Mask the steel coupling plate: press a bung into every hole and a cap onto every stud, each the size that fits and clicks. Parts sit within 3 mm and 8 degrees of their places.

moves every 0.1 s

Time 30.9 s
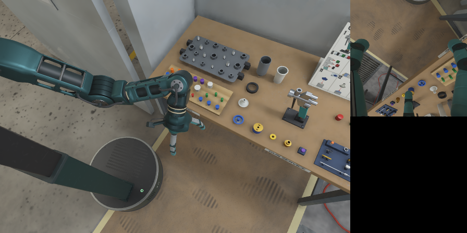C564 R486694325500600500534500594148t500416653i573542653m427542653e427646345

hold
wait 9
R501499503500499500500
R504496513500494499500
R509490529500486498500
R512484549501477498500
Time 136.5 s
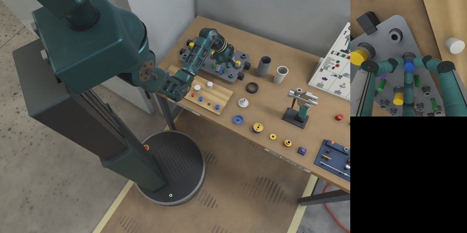C564 R536734425500600500400500500022t500480652i517510652m484509651e481695374

R498486498
R492484490500501500500t500498500m497502501
R485486480500502500500i501500501
R476491470499502500500
R471496464499502500500
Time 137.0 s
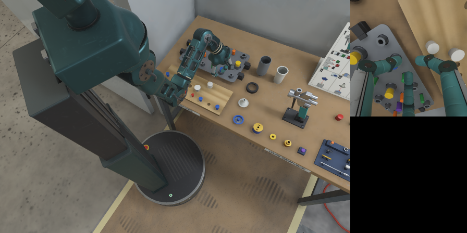C564 R529728416500600500400500502029t500477652i520512653m481511652e477697369

R469500461500502500500
R468501461500502500500
R468501461499503501500
R470502462499503501500
R473506466
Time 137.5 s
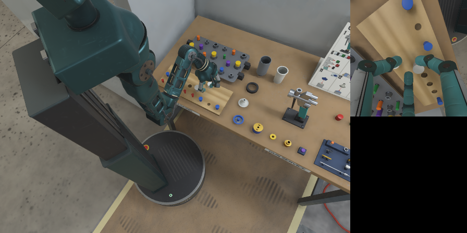C564 R514728395501600500400501507029t500477652i520511653m481511652e463702350

R477509471500502500500
R484510480
R490508488
R495505494
hold
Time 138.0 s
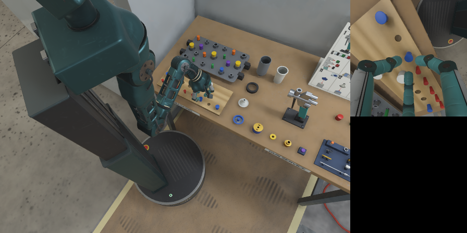C564 R507732387501600501400501508029t500477652i520511653m481511652e455701339

hold
hold
R500510501
R500519501
R500521500
R501516500500500500500
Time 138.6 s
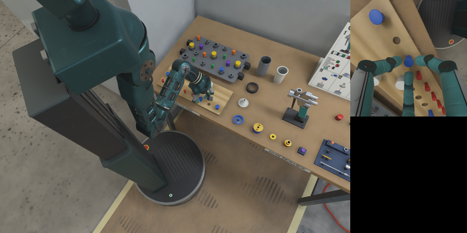C564 R507738387500600500400500508029t500477652i520511653m481511652e454701337

R500509500
hold
hold
hold
R500501500t500504501i495497500m503498501
R501502500
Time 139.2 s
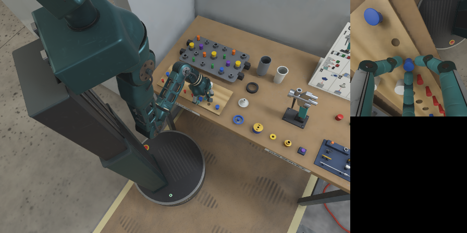C564 R507741387500600500400500508025t500479653i518510653m482511653e453701336

Rt500504500i495497499m504498500
Rt500506500i495497500m505497500
Ri495497500m505497500
R500499500t500505500m505497500
R500492500t500503498i496498497m504498497
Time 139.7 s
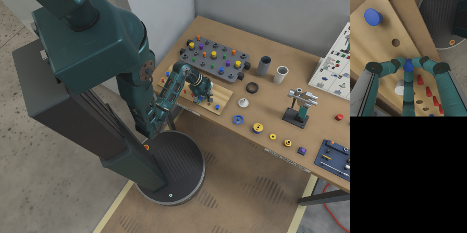C564 R507740387500600500400500508015t500484654i514508654m486508654e453701336

R500483501t500506496i492495494m508495494
R502472506500499500500t500509495i488493492m512493492
R504466514500498500500i489493494m511494494
R510471530500498500500
R515482545500498501500
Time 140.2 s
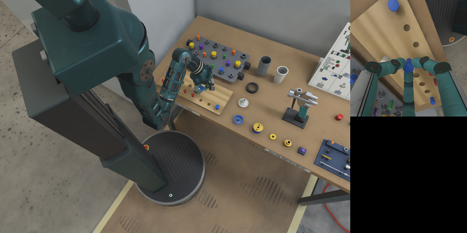C564 R510727396501600501400501506014t500485652i513507652m487508652e460702346

R518492552499497501500
R518497554500496500500
R518499554500496500500
R518500553501497500500
R518500554501497500500
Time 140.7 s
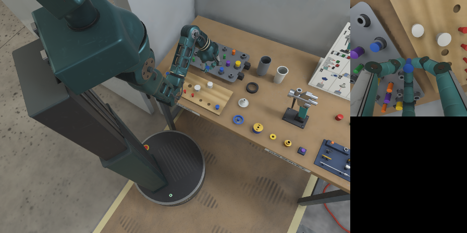C564 R519726424500600500400500499014t500485652i513507652m487508652e473698370

R518500554
R518499554501498499500
R518499554501497499500
R519500554
R518500553501498500500
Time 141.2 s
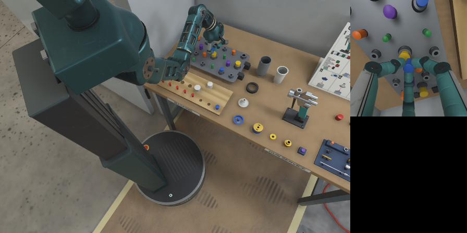C564 R528725453500600499400500495014t500485652i513507652m487508652e482686392

R516500549501497500500
R514500542
R511500531501498499500
R507499520501498499500
R504500509
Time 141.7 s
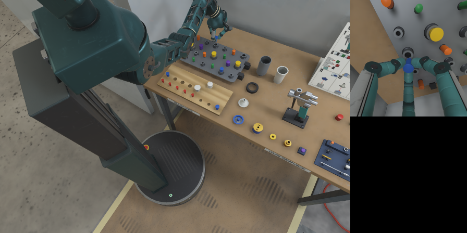C564 R533725470500600499400500491014t500485652i513507652m487508652e488669409

hold
hold
hold
R500512499t500511495i486492492m514493493
R500522499t500520489i475486483m524486484
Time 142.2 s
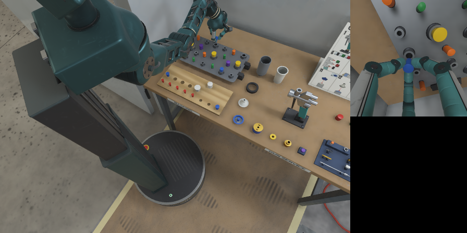C564 R533729470500600500400500491013t500485652i513507652m487508652e488669409

R500522499t500527482i467481472m533481473
R500516500t500527482i467481472
R500517500i467481472
R499520499
R499518499i468481474m533482474
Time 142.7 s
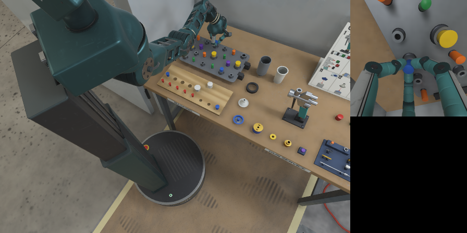C564 R533735470501600501400501491011t500487651i512507651m487507651e489667410

R499514499
R499505499
R499499499
R499497499
Ri467481473m533481473
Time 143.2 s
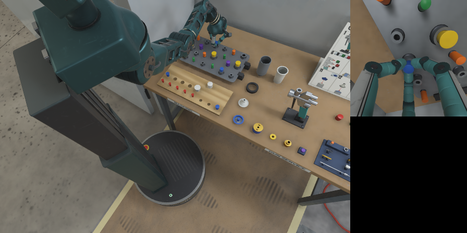C564 R533735470500600500400500491011t500487651i512507651m487507651e488669409

hold
hold
R500499500t500514493i482489489m519489489
R500501500t500499500i499500500m501500500
Ri501500500m499500500
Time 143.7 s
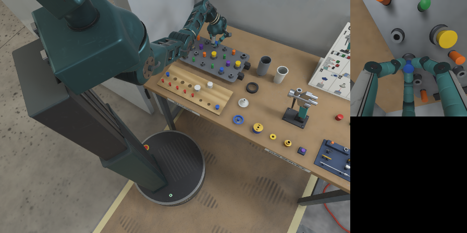C564 R533735470500600500400500491014t500485652i513508652m486508652e489668409

Rt500499500m499501500
Rt500499499i501501499m499501499
R500500500t500498499i502501499m498501499
R500492499t500494500i505503500m495503500
R497484498500499500500t500495501i505503501
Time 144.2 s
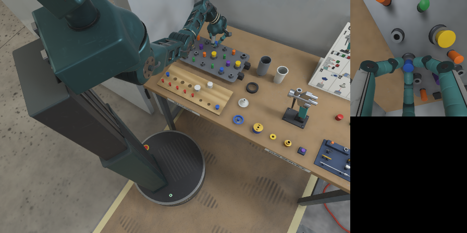C564 R533733470500600500400500491024t500480651i517510651m482510652e488669409

R487481493500497500500
R474484486500494500500t500498501
R461491478500493500500
R453496474500492500500
R449500472500492501500
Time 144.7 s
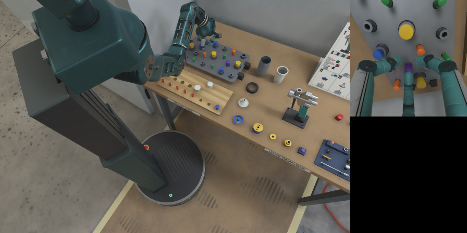C564 R516728460501600501402501480029t500477652i519511652m480512652e479683397

R449501471499491501500
R449501471499490501500
R450501472499490500500
R449501472499491500500
R449501472499492501500
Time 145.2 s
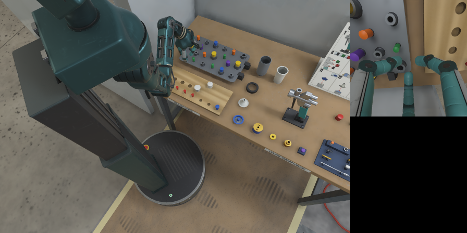C564 R490728444501600501407501464029t500477652i520511652m480512652e466695379

R450501472499493501500
R451502472500493501500
R455505475500493501500
R462509479499493501500
R473510486499494501500
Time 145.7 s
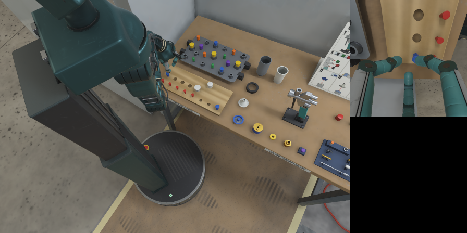C564 R468730431501600500412501452029t500477652i520511652m480512652e459700364

R483509491499495501500
R492506496500497500500
hold
hold
R500500500
R500502500
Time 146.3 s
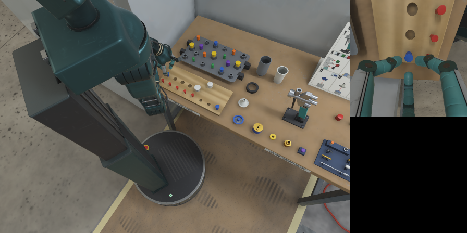C564 R465732429501600500414501449029t500477652i520511652m480512652e459701361

R500510500
R501518500
R501519500
R500516500
R500509499
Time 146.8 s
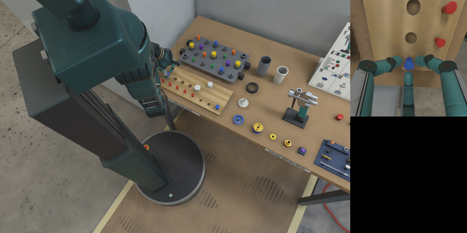C564 R465740429501600500414500449029t500477652i520511652m480512652e459701358

R500503499
R500500500
hold
Rt500502500i498499500m502499500
R500501500t500504500i496498500m504498500
R500502500t500505500
R500502500t500504500i496498500m504498500
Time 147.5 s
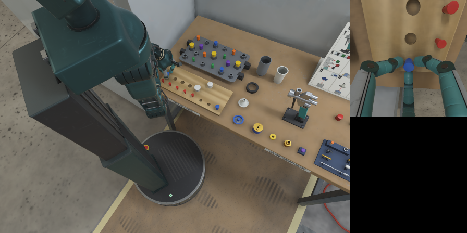C564 R465741429501600500414501449022t500481652i517510652m483510652e459701358

Rt500504500i496498500m504498500
Rt500504500i496498500m504498500
R500498500t500502500i498499500m504498500
R500492500i497498499m502499499
R501484501t500505497i493496496m506497496
